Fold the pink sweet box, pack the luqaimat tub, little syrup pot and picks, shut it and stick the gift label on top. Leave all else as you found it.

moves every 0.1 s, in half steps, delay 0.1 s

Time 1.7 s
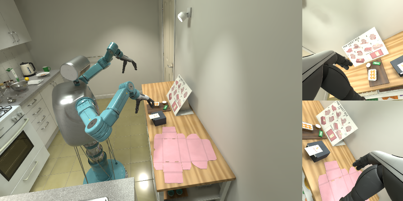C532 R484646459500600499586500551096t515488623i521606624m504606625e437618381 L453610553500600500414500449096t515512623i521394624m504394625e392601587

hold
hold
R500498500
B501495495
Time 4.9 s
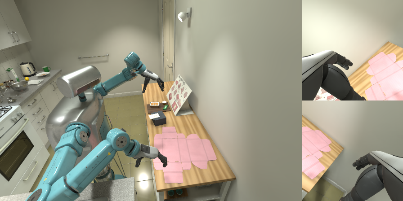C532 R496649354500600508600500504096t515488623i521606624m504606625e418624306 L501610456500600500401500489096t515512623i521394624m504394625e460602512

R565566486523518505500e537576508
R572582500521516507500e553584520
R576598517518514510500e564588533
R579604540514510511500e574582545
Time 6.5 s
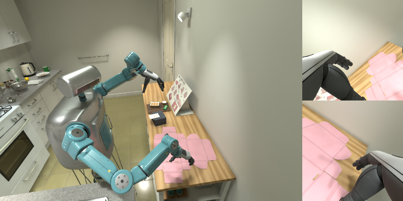C532 R537701395483597515598517499096t515488623i521606624m504606625e464661343 L501610456500600500401500489096t515512623i521394624m504394625e460602512

hold
hold
R500506500t500504501i500496501m500496500 L513540515498504502500e498514534
R500512500t500510501i500490501m500490500 L526582530495506505500e493524568
R500516502t500511501i500488501m500488500 L532600538493506505500e489528575
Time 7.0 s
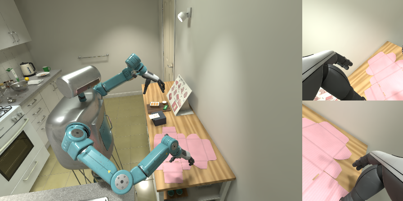C532 R537702395483597515598517499096t515490624i521603625m504604625e464662343 L503616458499600499400499491096t515512623i521394624m504394625e460603514

R500514502t500513500i500488500m500488500 L531598536493506503500e495540560
R498514500t500512500i500489500m500488500 L529598533495504503500e499556551
R500514498t500512500i500489500m500488500 L531596534497504503500e501560543
R500514500t500513500i500489500m500488500 L531598536498504502500e498560536
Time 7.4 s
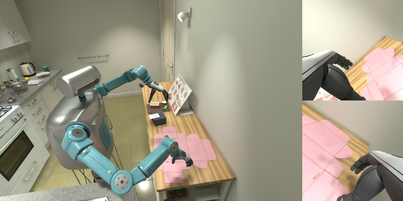C532 R537705395483597515598517499067t515506624i521587626m504588625e463663343 L510637465496600495400496494096t515512623i521394624m504394625e459611528

R500514500t500512500i500489500m500488500 L531598536498502502500e496570534
R500514500t500509499i500494499m500497499 L529598535498502502500
R500514500t500499500i500499500m500499500 L529598533498502502500
R500514500t500501500i500498500m500497500 L531596534498504502500
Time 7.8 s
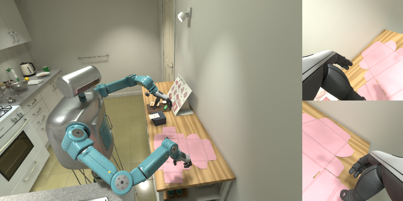C532 R537708395483597515598517499043t515519624i521576625m504578625e463664344 L516658473495600494400494497096t515512623i521394624m504394625e458626535

R500514500t501511498i500491499m500495499 L531598536496502501500
R500514500t500501500i500498500m500499500 L529598533496502501500
R500514500t500506500i500496500m500497500 L529598533498502502500e487544513
R500514500t499496501i500504501m500500501 L529598533498504502500e488540510
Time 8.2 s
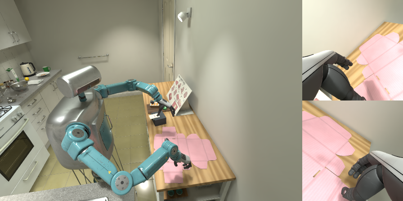C532 R537711395483597515598517498036t516523624i521572625m504575625e462665344 L523679480493599491400493499096t515512623i521394624m504394625e455638540

R500514500i500502500 L529598533
R500514500498500500500t500496500 L527600533498504502500
R500514500t500498500 L528600531496504501500
R500514500 L526600528493504503500
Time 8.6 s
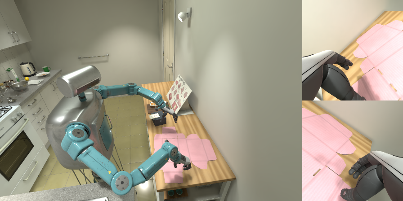C532 R537714395483598514599517498039t515520624i521574625m504574625e462666344 L529700487491599490400491502096t515512623i521394624m504394625e453647540

R500514500 L523594526493506503500
L513558515
L505520505
hold
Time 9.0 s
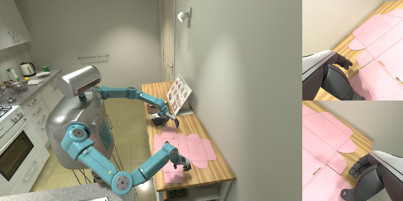C532 R537717395483598514598517498039t515519624i521574625m504574625e462667345 L533716491489598486401490505096t515512623i521394624m504394625e452656538

R500500500
R502504500 L502504500
R509524498 L509524498
R516544493 L514544493e510512474
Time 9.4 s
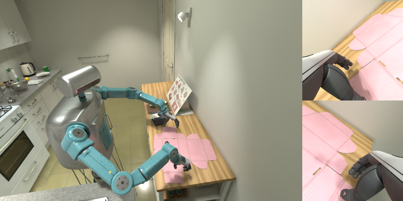C532 R537717395483598514599517498039t515519624i521574625m504574625e462667345 L533717491489599486401490505096t515512623i521394624m504394625e452656537

R513544495 L512542494
R506532499 L504530499
R500524500 L500524502
R498522500 L500522500
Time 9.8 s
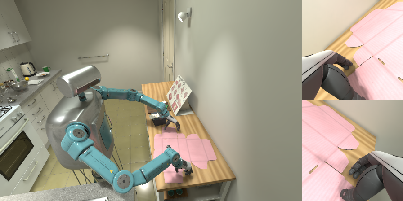C532 R539725394483598514598517498039t515519624i521574625m504574625e462669348 L535725490489598486401490505096t515512623i521394624m504394625e454658533

R500514500 L500514500
hold
hold
R488506499m500502501 L490504500
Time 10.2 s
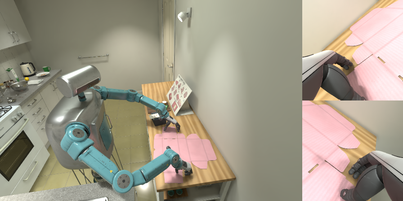C532 R540727394484598514599516498039t515519624i521574625m504573624e462670349 L535727490490599486401491505096t515512623i521394624m504394625e453660532

R475504501502498502500m500503501 L476502499
R466504498502494502500 L456502496500496502500
R458506497500492502500m500502501 L440502495500492502500
R453506498500492502500m499501502 L433502495500492502500
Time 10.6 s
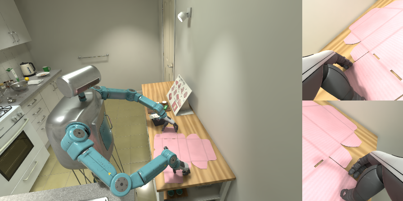C532 R535727394484598514599516501040t515519624i521574625m504575625e459671346 L529727490491599486400491503096t515512623i521394624m504392625e451660536

R451506497500490502500 L431502495500492502500m500502501
R452506495500490502500 L431502495502490502500e474502533
R452508495501490504500 L434502493501490504500
R454508496501490504500m500499501e480494471 L434502493499492504500m500503501
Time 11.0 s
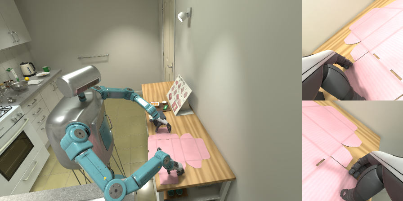C532 R526726394484598512599515508041t515519624i521574625m504576626e454672339 L514727489492599486400491497096t515512623i521394624m504392625e444662545

R454508496499490504500 L432502493500492502500m500504501
R458508497m500498500 L433504495500492502500
R466508498501496504500 L438504494500492502500
R472508498m501499500 L452502495
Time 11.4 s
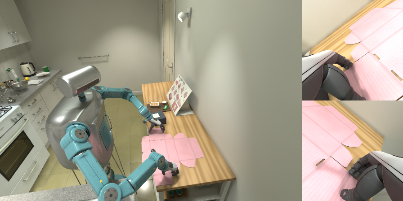C532 R518726393483598511598515513040t515519624i521574625m504575626e450670333 L501726487493599485401491491096t515512623i521394624m505393625e438663550

R478504497m501499500 L468500497m499504500
R498494500 L494490499
R516484502 L516480502
R518484502 L520482502500500502500m500499500
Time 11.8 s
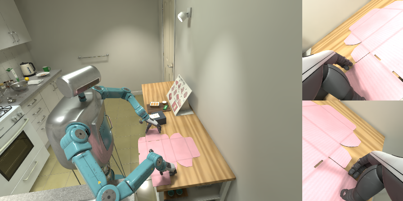C532 R516726393482598512598517514040t515519624i521574625m505574625e448670332 L496725487492599485401491489096t515512623i521394624m504396626e435664552

Lm500498500
Lm500497500
hold
B499500500
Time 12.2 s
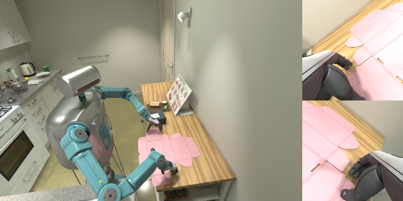C532 R517724393481598512597517514039t515519624i521574625m505574625e450670333 L498724487491598485401490489096t515512623i521394624m504394626e436663552

B490500501
B476501501
B464501501
B461500502
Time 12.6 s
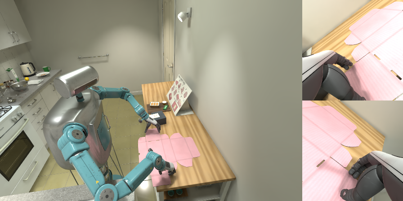C532 R511724393481597512597517515039t515519624i521574625m505574625e445670332 L492724487491598485401489489096t515512623i521394624m504393626e431663552

B470500502
B487500501
hold
hold
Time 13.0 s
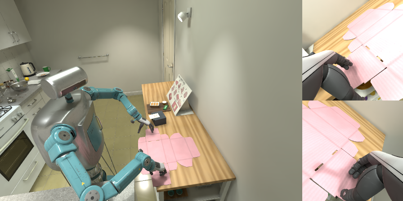C532 R500724392482598512597517515039t515519624i521574625m505574625e433670331 L480723486492599485401490489096t515512623i521394624m504393626e418663551

hold
hold
hold
R502500500
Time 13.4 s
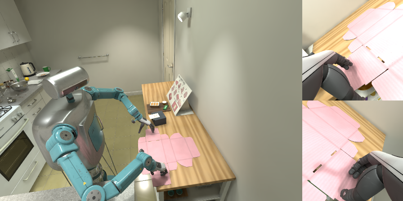C532 R501724392481598512597517515039t515519624i521574625m505574625e434670331 L481723486492598485401490489096t515512623i521394624m504393626e419663551

hold
hold
hold
hold
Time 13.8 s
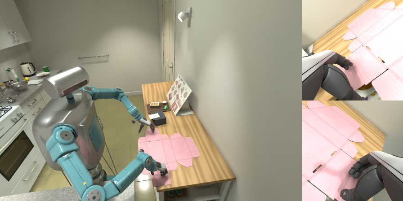C532 R501724392481598512597517515039t515519624i521574625m505574625e434669331 L481724486492598485401490489096t515512623i521394624m504393626e419663551

R509490498511504498500t500505500i500496500m499495500 L504486462497490493500
R519478496523508499500 L509474424492482488500
R528480494529510500500i500496500m500495500 L512478400493480486500
R532486495529510498500t500504500i500496500m500495500 L514490394494484488500e547532418
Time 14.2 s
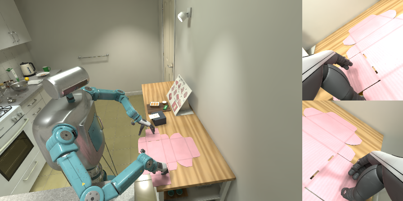C532 R503721392482596523598515513032t515523624i521571625m504570625e433669330 L482720476498598481402495481096t515512623i521394624m504393626e422665546

R538490496527512498500t500504500i500496500m500495500 L514500390496486491500e547530408
R542490495527512498500t500504500i500496500m500495500 L514504390496488491500e540530403
R546492496527510498500t500504500i500496500m500495500 L512510390494486490500e529530398
R548494496527510498500t500504500i500496500m500495500 L512514392494486490500e521526396
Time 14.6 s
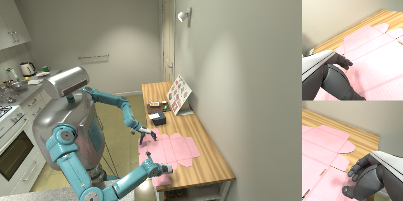C532 R512718392486589543599512508022t515527624i521566625m504564626e433670330 L486720452507597478404501471096t515512623i521394624m504393626e431672527

R551496499527512498500t500504500i500496500m500494500 L510522400494482488500e509528395
R551500499527512498500t500504500i500496500m500494500 L509530414493480484500e499528405
R551500499527510498500t500504500i500496500m500494500 L504530448496486483500
R551502499527510498500t500504500i500495500m500494500 L498524481499496479500
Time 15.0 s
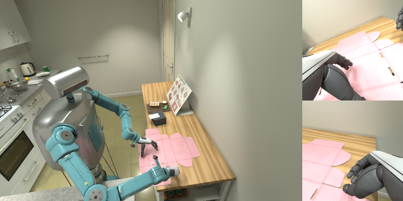C532 R523718393491579561599510502012t515532624i521561625m504557626e435672335 L488725432519595476409508458096t515512623i521394624m504393626e434678505

R549504501527510498500t500504500i500495500m500494500 L494516499502500472500
R547506502527512498500t500504500i500495500 L491510502504500466500
R541508499527512498500t500505500i500495500 L490510500504500462500
R539510501527512498500t500505500i500495500 L490510500506500462500
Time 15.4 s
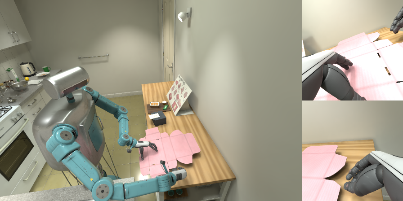C532 R534718393497564576600509497001t516537624i521555625m504551626e440675344 L488728431540589477414528458096t516513623i521394624m504393626e430682502

R536514504525510497500t500505500i500495500 L492510500506500462500e487514487
R529520515523508499500t500501499i500499499m500500499 L494510499504500464500
R519520545517506498500t501511496i499492497m500497498 L496508499503502476500
R508516576511502498500t503525488i498483491m501492495 Lt499499500
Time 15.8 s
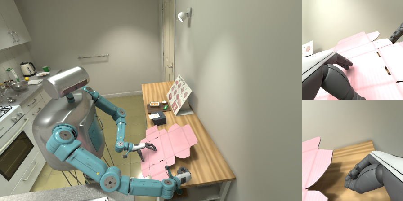C532 R541720396503549587599509492000t516540624i521552625m504550625e446675356 L487730431561576480424551459096t516513623i521394624m504393626e427686500

R504512591509500498500t503530486i498480490m501491495
R505510589507500497500t503521491i498485493m501495497
R505508577504502499500t501511496i498492497m500498499
R505506561t500502499i499497499m499501501 L502498500500498502500
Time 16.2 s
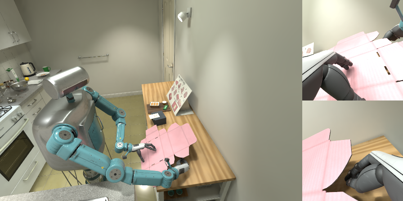C532 R542722415504543590599507492000t515545623i523550625m505548624e449676368 L487730431563576480425552460096t516513623i521394624m504393626e427686500

R503502533t499498500i498499500m499502501 L504496501499498514500
R502500511 L506494501496500528500
L508492502494500534500
R500500500i500498499 L508492502496500534500e518480510
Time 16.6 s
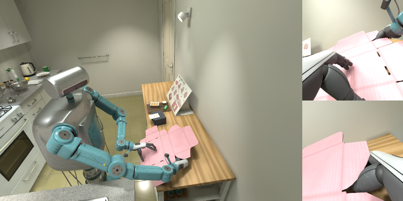C532 R542723421505543590599508491000t515542623i522552626m504550625e450676373 L487729431552583479419541458096t515512623i521394624m504393625e428685501

L508494502496500534500e519480506
L510496500494502536500e517482506
Rm500499500 L510502502494502536500e513484505
L510508502492502535500e512486503
